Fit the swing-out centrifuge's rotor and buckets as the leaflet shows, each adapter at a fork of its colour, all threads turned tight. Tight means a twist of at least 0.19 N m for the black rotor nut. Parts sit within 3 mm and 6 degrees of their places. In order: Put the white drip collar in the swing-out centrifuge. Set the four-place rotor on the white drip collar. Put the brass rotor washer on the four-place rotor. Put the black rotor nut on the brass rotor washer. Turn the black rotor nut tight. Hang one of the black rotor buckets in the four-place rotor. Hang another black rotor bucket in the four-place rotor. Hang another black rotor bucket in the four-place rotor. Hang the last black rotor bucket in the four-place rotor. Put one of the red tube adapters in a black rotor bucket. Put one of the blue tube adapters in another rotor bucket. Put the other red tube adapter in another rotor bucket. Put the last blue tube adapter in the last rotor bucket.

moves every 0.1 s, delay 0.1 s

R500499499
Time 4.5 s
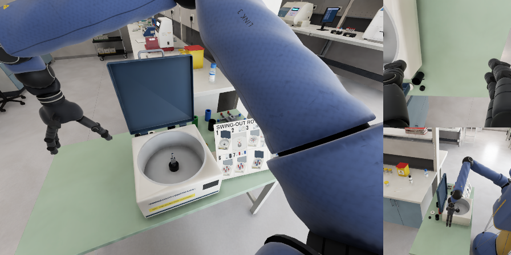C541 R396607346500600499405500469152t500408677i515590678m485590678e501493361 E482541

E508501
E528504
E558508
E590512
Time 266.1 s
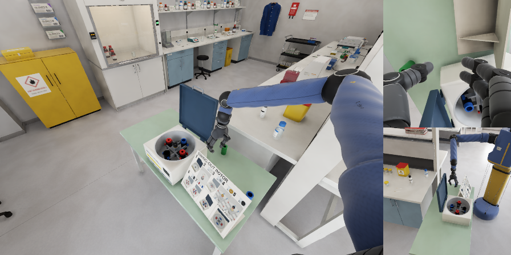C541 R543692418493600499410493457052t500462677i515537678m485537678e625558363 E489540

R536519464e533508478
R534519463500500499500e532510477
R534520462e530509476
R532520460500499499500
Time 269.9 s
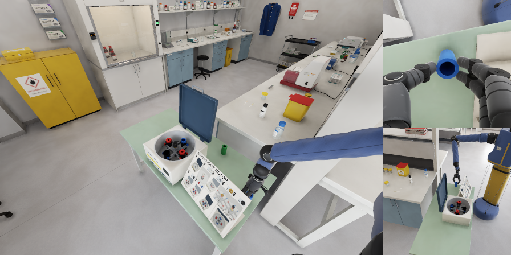C541 R590734363500600500412500453036t500469677i515528678m485528678e665577327 E489540

R499494499i500489496m500489497
R499490499e502494499
R500486499i500489497
R500483499
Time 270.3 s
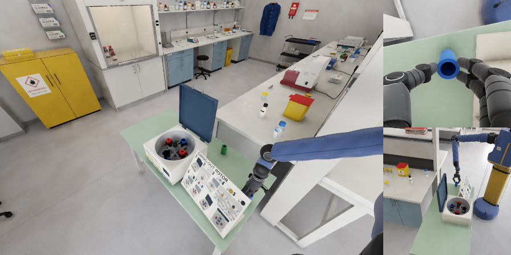C541 R590733362500600500412500453034t500471676i515528678m485528678e666576327 E489540

R499483499
R498484500
R499490500
hold
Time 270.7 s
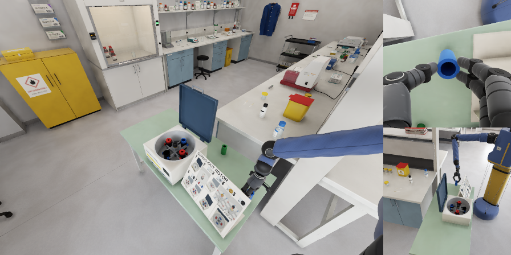C540 R590726363500600500412500453034t500471676i515528678m485528678e668573325 E489540

hold
hold
hold
R499492499500499500500
R497485500500498500500
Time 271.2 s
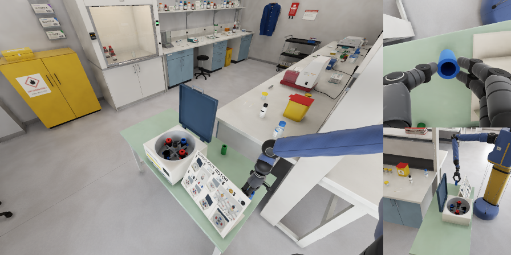C541 R590726363500600500412500453034t500471676i515528678m485528678e668573325 E489540

R490483507500495500500
R483483516500492499500e488494517
R475481525500490499500e481494525
R468479530500489499500e476493530
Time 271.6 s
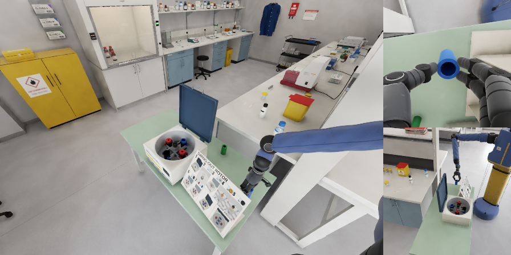C540 R586719367500600500416500446034t500471676i515528678m485528678e666571328 E489540

R465478532500488499500e473491532
R465477533500488499500
R465477533500489499500
R465477533500490499500
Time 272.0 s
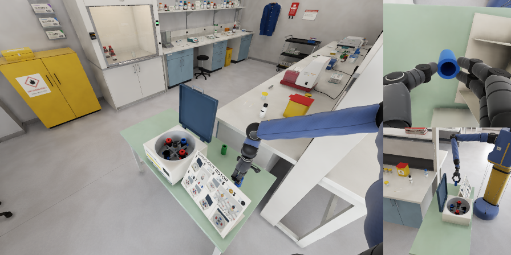C541 R572711380501600500426501432034t500471676i515528678m485528678e655567341 E489540

R465477533500489499500e467491529
R465478534500489499500e465489529
R465478533500489499500e465489527
R465478532501489499500e466489524
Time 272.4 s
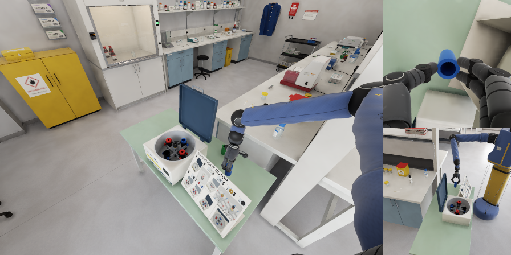C541 R557701395502600500439501421034t500471676i515528678m485528678e640562353 E489540

R464477533501488499500
R464477533501487499500
R463478531501486500500
R463478530502486500500
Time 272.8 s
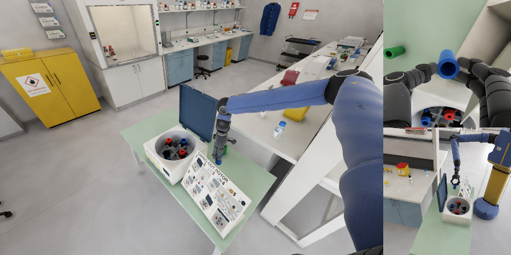C541 R542692410503600501454502411034t500471676i515528678m485528678e625557363 E489540

R461480529502485499500e460489519
R458482527502484499500e458489518
R454486523502484499500e456492517
R453490519501484499500e457496515
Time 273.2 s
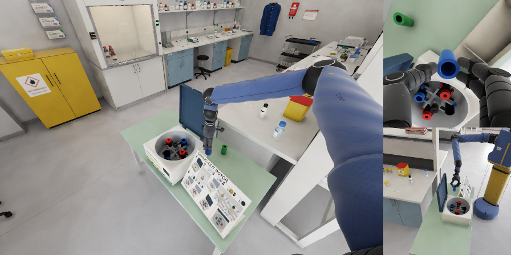C541 R525684423503600504476504403034t500471676i515528678m485528678e608552371 E489540

R450492516501484500500e455497514
R449499510500485500500e453504513
R447501507500487500500e452505511
R447504506500488500500e449507510
